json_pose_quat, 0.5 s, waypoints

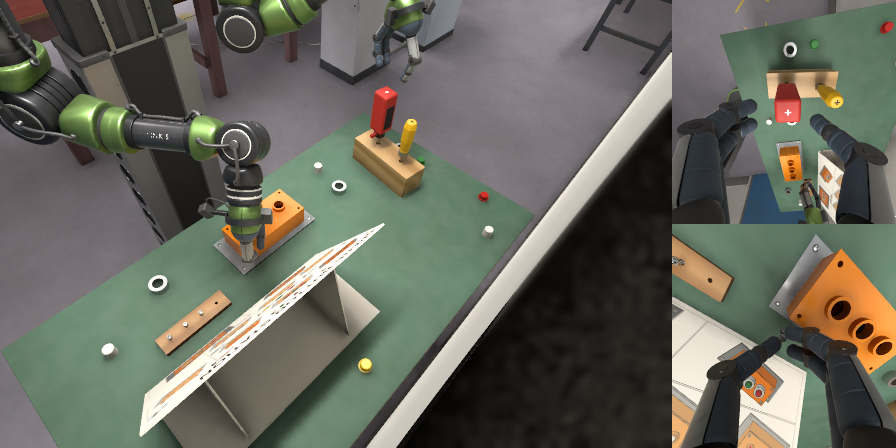R 382 -83 936, -4 4 -100, -66 75 6, 4, tips 0 -12 144, 12 9 146, -12 9 145. L 341 382 1130, 0 0 -100, 97 -24 0, 58, tips 0 38 145, 12 -37 147, -12 -37 147. Base. Camera 778 -320 1604, -38 48 -79, 73 68 6
{"right": {"position": [0.382, -0.083, 0.936], "rotation": [0.011, 0.354, -0.935, -0.028], "gripper": 0.004, "thumb": [0.000, -0.012, 0.144], "index": [0.012, 0.009, 0.146], "middle": [-0.012, 0.009, 0.145]}, "left": {"position": [0.341, 0.382, 1.130], "rotation": [0.001, 0.787, 0.617, -0.002], "gripper": 0.058, "thumb": [0.000, 0.038, 0.145], "index": [0.012, -0.037, 0.147], "middle": [-0.012, -0.037, 0.147]}, "base": [0.000, 0.000, 0.000]}

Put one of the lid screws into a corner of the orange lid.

{"right": {"position": [0.357, 0.060, 0.961], "rotation": [0.020, 0.537, -0.843, -0.030], "gripper": 0.002, "thumb": [0.000, -0.011, 0.144], "index": [0.012, 0.008, 0.146], "middle": [-0.012, 0.010, 0.145]}}
